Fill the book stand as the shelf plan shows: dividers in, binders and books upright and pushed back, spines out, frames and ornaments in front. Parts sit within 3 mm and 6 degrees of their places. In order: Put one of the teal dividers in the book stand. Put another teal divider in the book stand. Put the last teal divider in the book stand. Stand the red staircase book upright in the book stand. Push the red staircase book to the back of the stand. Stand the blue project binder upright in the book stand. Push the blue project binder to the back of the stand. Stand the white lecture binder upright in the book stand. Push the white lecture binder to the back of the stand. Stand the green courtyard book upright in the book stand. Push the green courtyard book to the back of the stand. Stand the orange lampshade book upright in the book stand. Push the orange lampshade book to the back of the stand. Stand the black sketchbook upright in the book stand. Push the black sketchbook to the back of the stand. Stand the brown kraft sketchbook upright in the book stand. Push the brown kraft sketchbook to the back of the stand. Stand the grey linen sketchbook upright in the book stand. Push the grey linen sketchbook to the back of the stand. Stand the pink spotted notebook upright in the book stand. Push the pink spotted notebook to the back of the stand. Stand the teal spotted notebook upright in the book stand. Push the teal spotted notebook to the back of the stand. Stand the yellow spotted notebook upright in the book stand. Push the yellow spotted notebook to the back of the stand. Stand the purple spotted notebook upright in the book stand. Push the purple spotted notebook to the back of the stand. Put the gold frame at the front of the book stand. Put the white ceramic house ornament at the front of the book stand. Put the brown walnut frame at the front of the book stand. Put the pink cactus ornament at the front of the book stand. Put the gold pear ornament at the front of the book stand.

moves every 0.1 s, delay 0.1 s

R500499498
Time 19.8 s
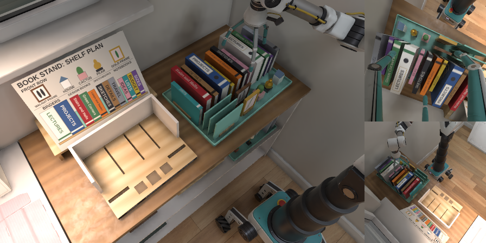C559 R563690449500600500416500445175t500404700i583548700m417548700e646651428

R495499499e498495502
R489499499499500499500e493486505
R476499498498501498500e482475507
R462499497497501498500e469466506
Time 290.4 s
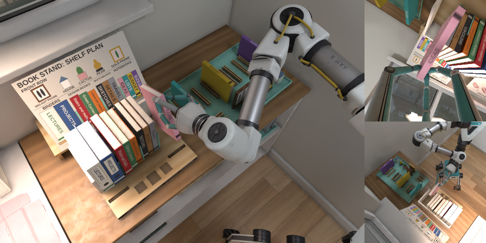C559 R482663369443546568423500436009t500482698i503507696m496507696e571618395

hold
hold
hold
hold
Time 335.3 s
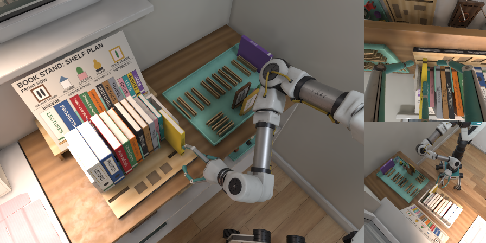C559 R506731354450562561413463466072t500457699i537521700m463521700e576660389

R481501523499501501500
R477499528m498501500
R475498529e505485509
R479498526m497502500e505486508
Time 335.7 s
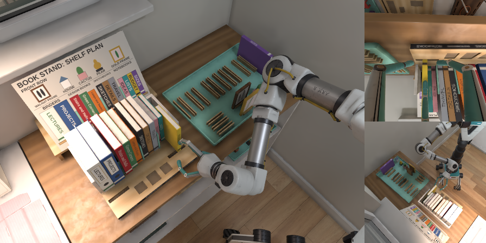C559 R500732361450562560413461469071t500457699i537521700m465520699e579658391

R484499521e504489506
R490499512m496502501
Rm496502501
hold
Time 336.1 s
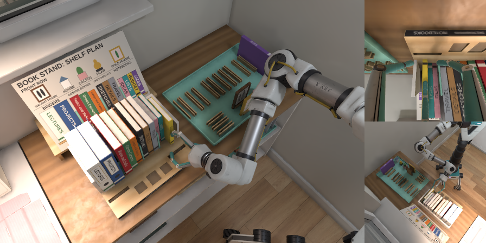C559 R494732368450562560413461469071t500457699i537521700m465521699e579655393

R500498500
hold
hold
hold
Rm497502500
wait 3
Rm497502501
hold
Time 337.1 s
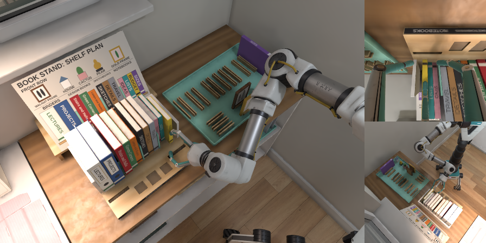C559 R494732369450562560413461469072t500457699i537521700m463521699e579654393

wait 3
R500499500
hold
hold
Rm498501500
R498499502
R495499506
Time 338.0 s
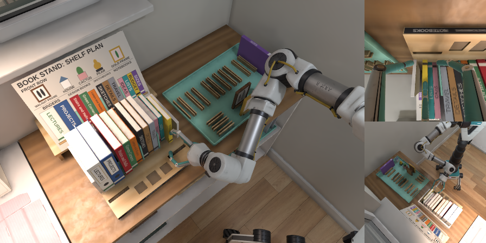C559 R493732369450562560413461469073t500457699i537521700m463522700e580654393

R492499510m499501500
R490499512
R490499511
R492499509
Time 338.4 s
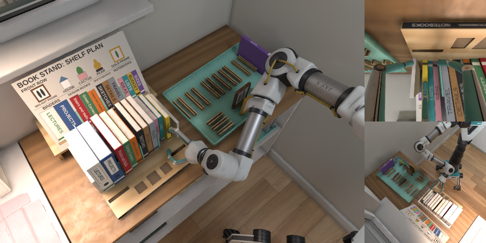C559 R491732372450562560413461469072t500457699i537521700m464521699e580654394

R495499505
Rm497502501
hold
hold
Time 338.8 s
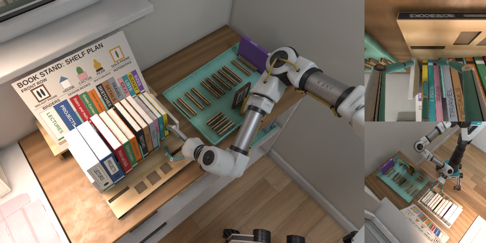C559 R489733375450562560413461469072t500457699i537521700m464521699e580653394

Rm498501500
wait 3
Rm498501500
hold
hold
R505498494t500506500i495497500m504497500
R509495489t500511500i490494500m510494500
R513482485499499499500t500512500i489494500m510494500
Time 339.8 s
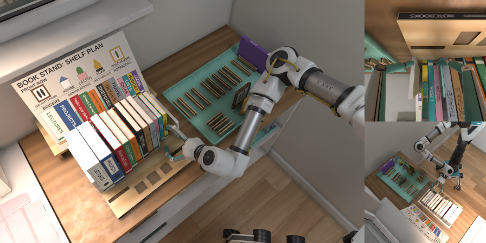C559 R490732374450562560413461469066t500461699i534520700m465520699e580653394

R514466485498498498500t500512500i489494500m510494500e507485508
R515449491496497496500t500504499i494497499m505497499e515473515
R515440498494496494500t500515496i481489494m520489494e523464519
R515435509492495492500t500502500i498499500m503499500
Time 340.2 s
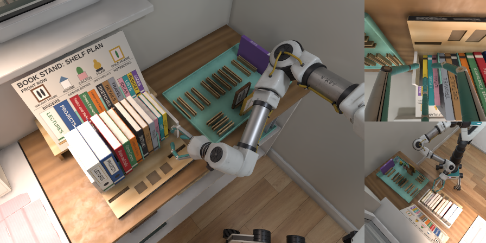C559 R494721370450566557413462468039t500474699i521512699m477513699e582649396

R516436519491494490500t500507499i491495498m508495498
R519444532490493489500t500495502i508504503m493504503
R522453542490493489500
R524466551490493490500i507504502
